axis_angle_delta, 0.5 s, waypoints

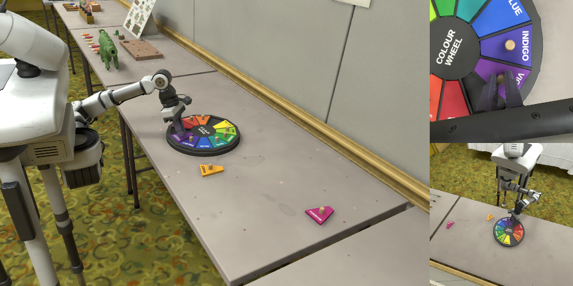R 600 244 46, 28 -19 -94, -55 -83 0, 12. Base. Camera 361 -884 715, 27 81 -53, 95 -29 4

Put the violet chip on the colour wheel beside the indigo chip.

position: 0.0 0.0 -0.1; rotation: 0.03 -0.01 1.00 0.6; gripper: 3.1
base: 0.0 0.0 0.0
